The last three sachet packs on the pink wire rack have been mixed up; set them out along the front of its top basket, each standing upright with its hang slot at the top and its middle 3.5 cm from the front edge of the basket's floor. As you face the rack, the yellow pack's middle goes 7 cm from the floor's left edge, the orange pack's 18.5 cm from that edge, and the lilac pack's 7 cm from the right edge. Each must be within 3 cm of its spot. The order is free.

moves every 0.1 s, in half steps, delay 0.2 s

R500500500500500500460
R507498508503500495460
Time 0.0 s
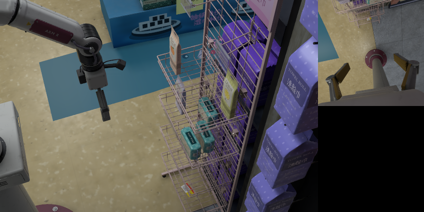C551 R445761463500600500534500406144

R519496519509500489460
R532494533516500480460
R543494545522500471469
R550492553525500466500
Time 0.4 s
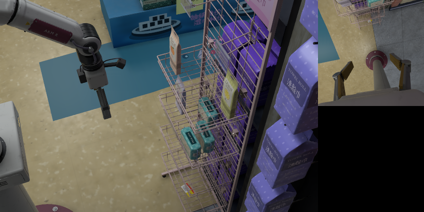C551 R447761465504600503534501406111

R553490558526500464500
R556488559525502462500
R558488561525504462500
R559486562525506460500
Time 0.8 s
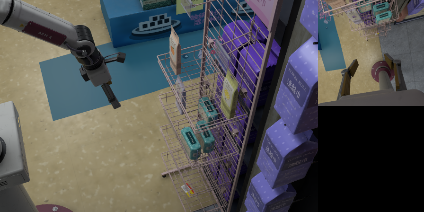C551 R455760474522596516535508407094

R560484566523508461500
R554484560518510465500
R545486552513510470500
R536488545511508475500
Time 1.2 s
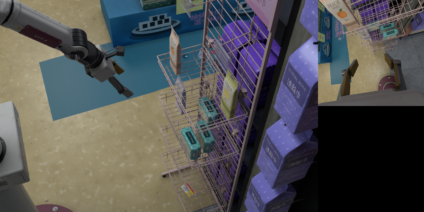C551 R465758485544586528534513407094

R531488542508508478500
R534486544506508479500
R538482550502512476500
R544482557502514474500
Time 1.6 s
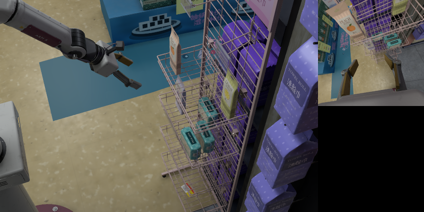C551 R472756492557577530531514406094

R553478569501518470500
R562472578499520466500
R567468587496522463500
R566466590492524465500
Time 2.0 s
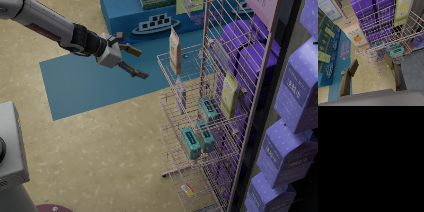C551 R480753502570567525525511404094

R559470581491522467500
R549474570491520473500
R532482546494514481500
R517490526
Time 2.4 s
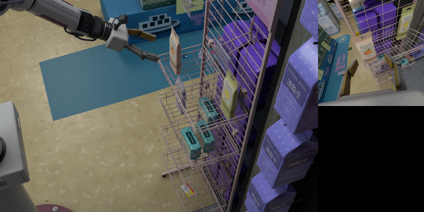C551 R491747516584552512513503401094

hold
hold
hold
R504502499
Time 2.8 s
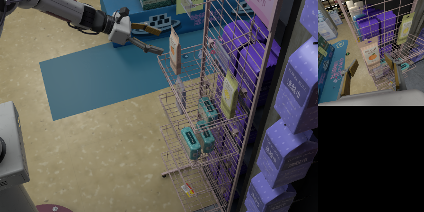C551 R494745521588547507508500400094

R519510500500498500500
R538520500
R553528501500498500500
R560530503
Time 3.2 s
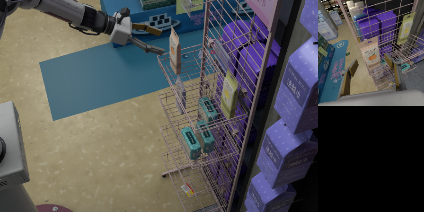C551 R495746521588547508509500400093

R556530502500498500500
R550526504
R542522505
R539520504
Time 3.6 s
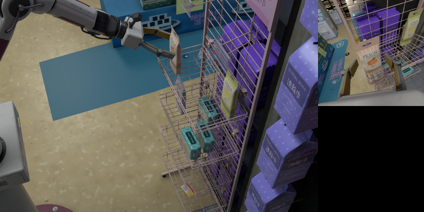C551 R505751521588547508509500400094

R532518502
R526514502
R515508501
hold
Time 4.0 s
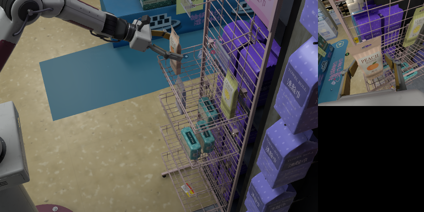C551 R511755522588547509510500400094

hold
hold
R500500500500500500468
hold
hold
